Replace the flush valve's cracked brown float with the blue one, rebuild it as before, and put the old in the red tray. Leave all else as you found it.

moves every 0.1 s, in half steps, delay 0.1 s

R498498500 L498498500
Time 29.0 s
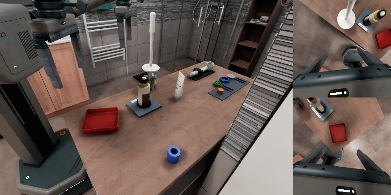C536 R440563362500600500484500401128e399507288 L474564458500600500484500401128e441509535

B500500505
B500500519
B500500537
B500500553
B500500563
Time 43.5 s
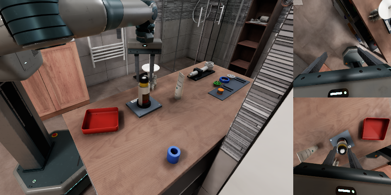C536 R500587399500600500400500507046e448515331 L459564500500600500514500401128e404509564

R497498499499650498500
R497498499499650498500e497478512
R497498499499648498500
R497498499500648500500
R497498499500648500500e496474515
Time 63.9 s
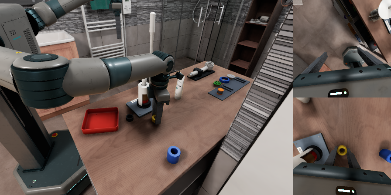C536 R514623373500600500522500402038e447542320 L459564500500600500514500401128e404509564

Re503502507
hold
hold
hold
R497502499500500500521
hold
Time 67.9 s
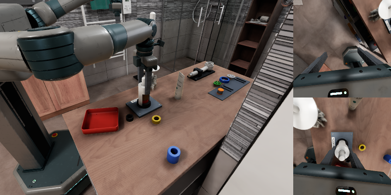C536 R500601399500600500548500412054e451531329 L459564500500600500514500401128e404509564

R500404500
R497376499
R497356499
R497350499
R496354502500498500500
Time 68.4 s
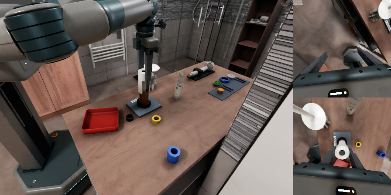C536 R500580399500600500548500412054e449521330 L459564500500600500514500401128e404509564

R493366503
R483398510500496500500e494448525
R474438519e496464520
R455492532498494501500
R443538542500494500500
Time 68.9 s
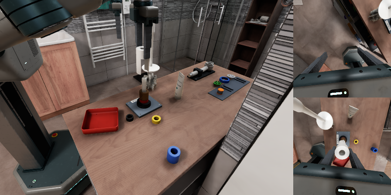C536 R497558401500600500550500413054e447509334 L459564500500600500514500401128e404509564

R430576553500492500500
R423596558500490500500
R422606559501490502500
R424614555501490502500e519550513
R439624544503490501500e519554513
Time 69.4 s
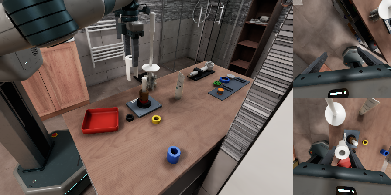C536 R484575412500600499555499416054e449514335 L459564500500600500514500401128e404509564

R456632529502490499500
R475628516503490501500
R487614506
R494590501500496500500
R497564499500498500500
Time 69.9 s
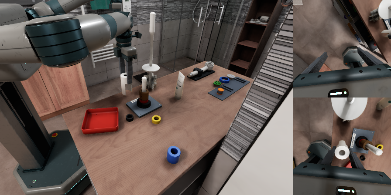C536 R477600417500600500560500420054e452526336 L459564500500600500514500401128e404509564

R497536499
hold
hold
R499502498
hold
hold
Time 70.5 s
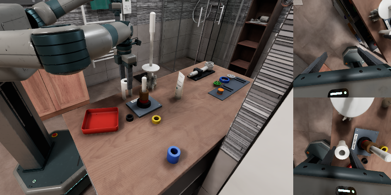C536 R477606417500600500560500420054e453531336 L459564500500600500514500401128e404509564

R499502498500500500521
hold
hold
hold
R497484499
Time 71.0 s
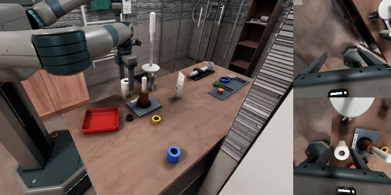C536 R477607417499600500561500420075e453531336 L459565500500600500514500401128e404509564

R497462499
R503430496500502500490
R507398492500504500500
R525386477500506500500e487440495
R549388459500508500500
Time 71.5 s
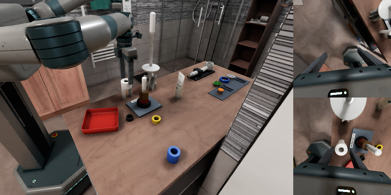C536 R478595417500600500559500420065e452527336 L459564500500600500514500401128e404509564

R571410440500508500500
R588432428500510500500
R588466428500510500500
R580500434499508498500
R559542451499508498500
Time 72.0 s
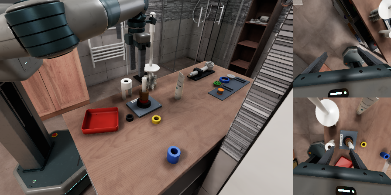C536 R493581405499600501554501416065e449519332 L459564500500600500514500401128e404509564

R538582467499508498500
R518610483499508498500e508554494
R507626492499508498500
R501616497
R497594499
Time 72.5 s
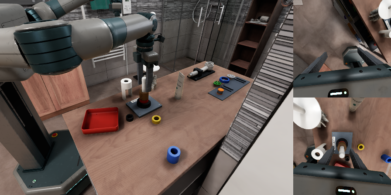C536 R500599399500600500550500413065e450528330 L459564500500600500514500401128e404509564

R497562499
R496534500
hold
hold
R497498499500500500475
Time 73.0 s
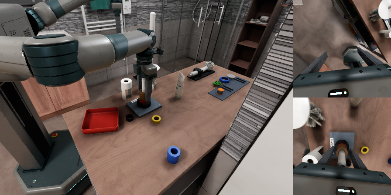C536 R500610399500600500549500413065e451535329 L459564500500600500514500401128e404509564

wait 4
R498498501500500500495
hold
hold
R497476499
R497450499
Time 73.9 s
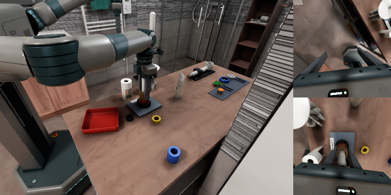C536 R500610399500600500549500413043e451535330 L459564500500600500514500401128e404509564

R497412499
R497386499
R498366501
R497364499e494434516
R494378496500498500500e493438512
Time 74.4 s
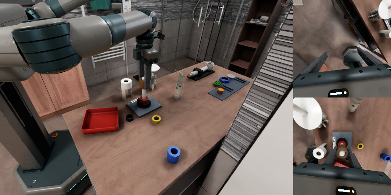C536 R500591399500600500549500413043e450527330 L459564500500600500514500401128e404509564

R488404493500496500500e488448503
R472444482500494500500e487472486
R454482473500494500500
R435522460500490500500
R419550450500488500500
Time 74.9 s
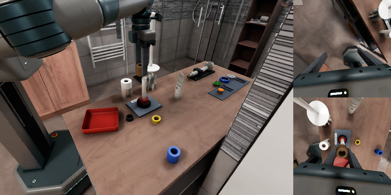C536 R495577397500600500552500414043e447518328 L459564500500600500514500401128e404509564

R407568442501484502500
R399576439501484502500
R396578438501484502500e454540416
R397578440501484502500
R397578440499484503500
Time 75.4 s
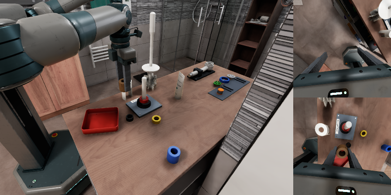C536 R477591385501600500560500420043e439525310 L459564500500600500514500401128e404509564

R397578440499484503500
R399576439498484501500
R403572444500484500500
R418560452500486500500
R437544463501490502500
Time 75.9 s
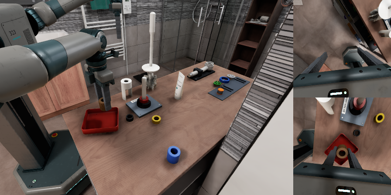C536 R457606373500600500569500428043e428534295 L459564500500600500514500401128e404509564

R461526478
hold
hold
hold
hold
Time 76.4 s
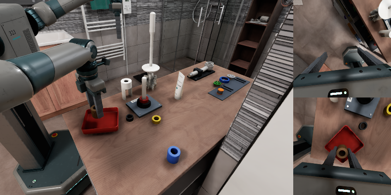C536 R451611369500600500571500430043e422538289 L459564500500600500514500401128e404509564

hold
R498522501e504502505
R498546501
R498560501
R498554501
R498536501
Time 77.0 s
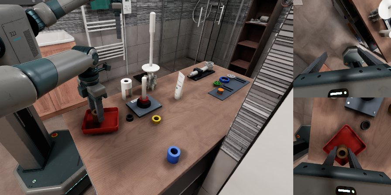C536 R451618369499600500571500430043e423539290 L459564500500600500514500401128e404510564

hold
hold
hold
hold
R497502499500500500515
hold
